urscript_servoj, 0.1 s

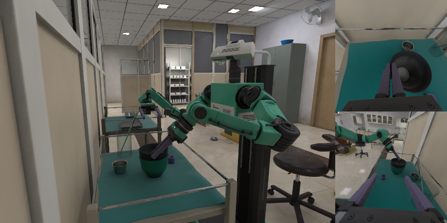R joints 36 25 -2 97 102 -98 131, 496 -87 966, -1 95 -30, 100 1 0, 80. L joints 31 61 -19 103 -118 65 21, 560 240 886, 67 -18 -72, -9 -98 17, 4. Torso joints 651. Camera 703 896 1164, -28 -94 -17, -96 29 -1
servoj([0.6363, 0.4326, -0.0302, 1.6869, 1.7739, -1.7031, 2.2898]) # right
rq_move(0) # right
servoj([0.5349, 1.0573, -0.3337, 1.7956, -2.0531, 1.1306, 0.3627]) # left
rq_move(243) # left
set_torso([0.651])

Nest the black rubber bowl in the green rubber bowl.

servoj([0.5330, 1.0551, -0.3366, 1.7997, -2.0649, 1.1305, 0.3779]) # left
rq_move(255) # left
